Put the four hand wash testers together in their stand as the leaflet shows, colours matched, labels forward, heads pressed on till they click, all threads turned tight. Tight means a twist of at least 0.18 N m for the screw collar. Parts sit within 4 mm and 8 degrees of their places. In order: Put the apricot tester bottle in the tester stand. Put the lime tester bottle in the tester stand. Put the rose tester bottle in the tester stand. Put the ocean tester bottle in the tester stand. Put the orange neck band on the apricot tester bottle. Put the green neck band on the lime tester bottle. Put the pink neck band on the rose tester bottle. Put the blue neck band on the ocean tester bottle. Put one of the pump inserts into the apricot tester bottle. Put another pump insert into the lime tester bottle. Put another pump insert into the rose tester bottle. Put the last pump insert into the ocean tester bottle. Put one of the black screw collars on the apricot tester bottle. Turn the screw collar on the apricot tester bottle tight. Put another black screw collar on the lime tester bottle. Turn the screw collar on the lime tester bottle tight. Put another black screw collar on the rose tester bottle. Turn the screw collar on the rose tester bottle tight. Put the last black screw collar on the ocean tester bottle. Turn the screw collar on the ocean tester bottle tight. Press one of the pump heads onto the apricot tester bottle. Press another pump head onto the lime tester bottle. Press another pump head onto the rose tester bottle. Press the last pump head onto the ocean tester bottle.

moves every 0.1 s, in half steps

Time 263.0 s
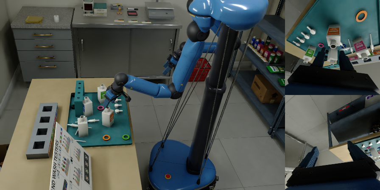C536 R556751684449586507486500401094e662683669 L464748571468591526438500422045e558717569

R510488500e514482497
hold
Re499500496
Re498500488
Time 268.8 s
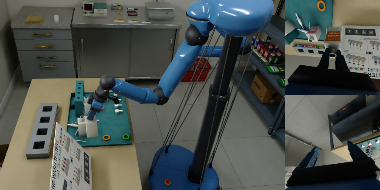C536 R568750671450585514473500404094e673681647 L445730517461592500500500400023e535710543

B488541454
B488543452
B487545451
B487545451
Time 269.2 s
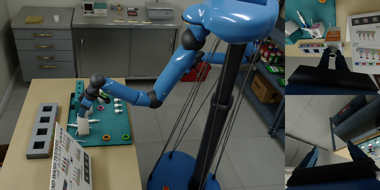C536 R576750658452585521461500408094e678681617 L434730522461592505487500401023e526710535

B487545451
B488544452
B488542454
B488539456
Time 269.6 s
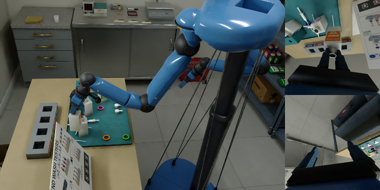C536 R585750638456585529446500416094e679681585 L422730528463592512470500404023e516710527

B489536460
B490532464
B491528469
B493523474
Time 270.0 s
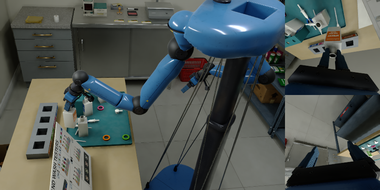C536 R589750625460585533437500423094e676681562 L415730534464592516460500409023e508710522

B495518480
B496513485
B497508491
hold
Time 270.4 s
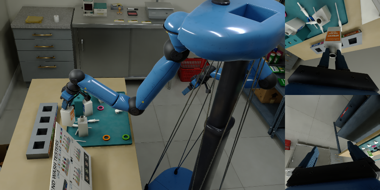C536 R590750620462585535433500426094e674681552 L411730537465592518455500411023e504710520

hold
hold
hold
hold
